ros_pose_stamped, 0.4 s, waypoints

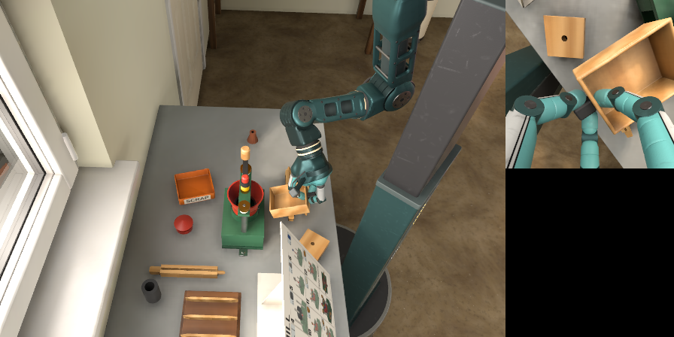R 71 162 157, -6 -4 -100, 93 -36 -4, 13, tips 0 -14 151, 12 7 152, -14 8 151. Base. Camera -203 755 1042, 39 -50 -78, -77 -64 3
pose: {position: {x: 0.0712, y: 0.1617, z: 0.1573}, orientation: {x: 0.824, y: 0.566, z: -0.037, w: 0.000}}
gripper: {position: 0.0125}
thumb: {thumb_x: 0.0000, thumb_y: -0.0138, thumb_z: 0.1514}
index: {index_x: 0.0119, index_y: 0.0069, index_z: 0.1515}
middle: {middle_x: -0.0141, middle_y: 0.0081, middle_z: 0.1511}
base: {forward: 0.0000, left: 0.0000, turn_left: 0.000}

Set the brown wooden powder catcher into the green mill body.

pose: {position: {x: 0.0711, y: 0.1612, z: 0.0840}, orientation: {x: 0.824, y: 0.566, z: -0.035, w: -0.002}}
gripper: {position: 0.0000}
thumb: {thumb_x: -0.0020, thumb_y: 0.0093, thumb_z: 0.1375}
index: {index_x: -0.0022, index_y: -0.0012, index_z: 0.1435}
middle: {middle_x: 0.0099, middle_y: -0.0159, middle_z: 0.1301}
base: {forward: -0.0003, left: 0.0000, turn_left: 0.000}
